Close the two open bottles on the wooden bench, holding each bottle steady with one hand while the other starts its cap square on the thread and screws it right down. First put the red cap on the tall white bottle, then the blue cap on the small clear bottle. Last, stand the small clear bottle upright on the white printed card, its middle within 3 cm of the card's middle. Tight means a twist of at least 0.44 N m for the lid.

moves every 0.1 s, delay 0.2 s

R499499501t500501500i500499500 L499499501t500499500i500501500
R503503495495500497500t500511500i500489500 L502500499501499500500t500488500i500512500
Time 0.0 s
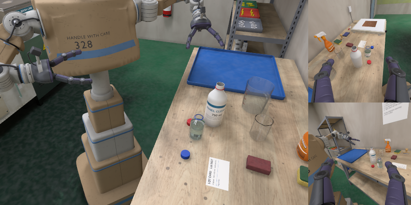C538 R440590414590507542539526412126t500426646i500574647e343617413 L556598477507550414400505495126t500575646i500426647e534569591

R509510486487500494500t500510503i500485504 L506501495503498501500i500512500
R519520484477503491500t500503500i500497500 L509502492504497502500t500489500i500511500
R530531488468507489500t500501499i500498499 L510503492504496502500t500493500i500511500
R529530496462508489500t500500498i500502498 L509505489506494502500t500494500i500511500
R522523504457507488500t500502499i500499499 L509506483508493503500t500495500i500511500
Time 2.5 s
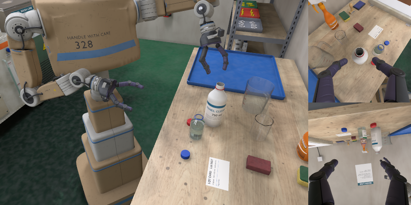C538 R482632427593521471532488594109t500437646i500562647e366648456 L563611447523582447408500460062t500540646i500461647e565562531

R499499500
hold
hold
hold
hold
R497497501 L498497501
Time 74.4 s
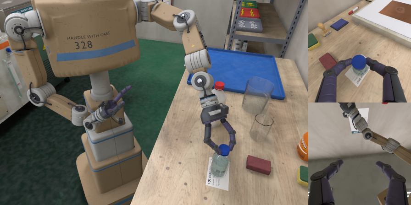C538 R473627422568428483519495598083t500450646i500550646e373648457 L557644370527570433407500463027t500521645i500477645e533575470

hold
hold
L499498502t500480492i500531487
L499497502t500496499i500506499
Lt500502500i500499500
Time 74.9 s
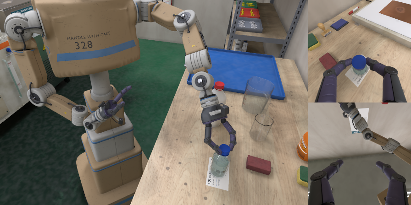C538 R473627422568428483519495598083t500450646i500550646e373648457 L557644370527570433407500463027t500521645i500477645e533574470

L498495502t500503500i500497500
L496488507t500508500i500493500
L494480513t500523500i500479500
L492471519t500522500
L490463522t500514500i500486500
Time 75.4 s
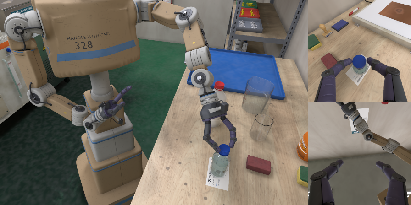C538 R473627422568428483519495598083t500450646i500550646e373648457 L557641372527569433407500463040t500528645i500471646e535572471

L489461523i500495500
L489463522
L491469518
L494477513
L497487507
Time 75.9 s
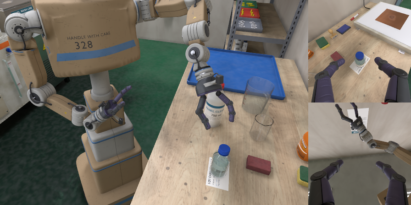C538 R473627422568428483519495598083t500450646i500550646e373648457 L552622383527569433407500463075t500546646i500454646e543556481

hold
hold
hold
L498498501
hold
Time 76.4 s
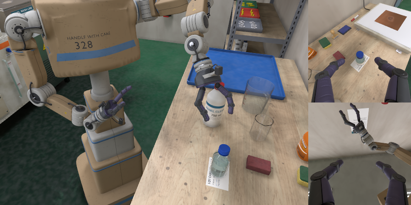C538 R473627422568428483519495598083t500450646i500550646e373648457 L552618386527569433407500463075t500546646i500454646e544552484

hold
L498499500
hold
hold
hold
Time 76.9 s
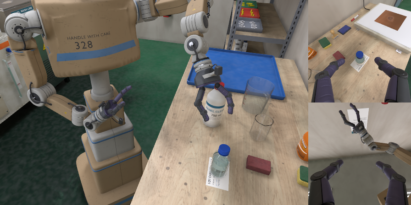C538 R473627422568428483519495598083t500450646i500550646e373648457 L551618385527570433407500463075t500546646i500454646e544552484

hold
hold
hold
hold
hold
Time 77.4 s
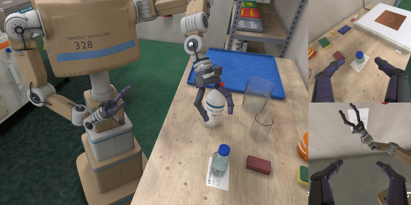C538 R473627422568428483519495598083t500450646i500550646e373648457 L551618385527570433407500463075t500546646i500454646e544552484

hold
hold
hold
hold
hold
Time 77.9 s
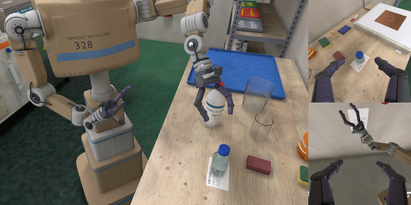C538 R473627422568428483519495598083t500450646i500550646e373648457 L551618385527570433407500463075t500546646i500454646e544552484

hold
hold
hold
hold
hold
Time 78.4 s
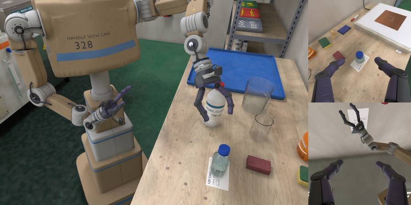C538 R473627422568428483519495598083t500450646i500550646e373648457 L551618385527570433407500463075t500546646i500454646e544552484

done
